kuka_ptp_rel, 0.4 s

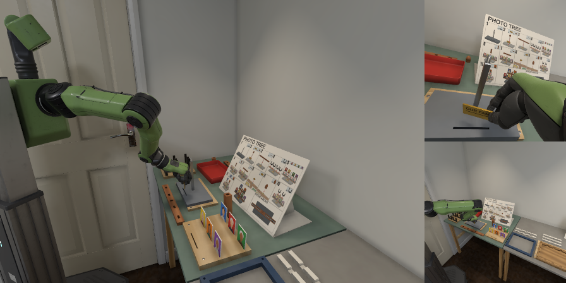R joints -53 88 124 -67 148, 348 -462 94, 31 0 -95, 39 -91 13, 0, tips 15 40 124, 24 52 126, 6 54 125, -10 38 59. Torso joints 728. Base. Camera -453 -1003 558, 86 42 -28, 43 -90 -3

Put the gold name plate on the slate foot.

PTP_REL {A1 1.38, A2 -1.39, A3 -3.73, A4 10.20, A5 -12.81}
SET_torso({t1 -1.4})
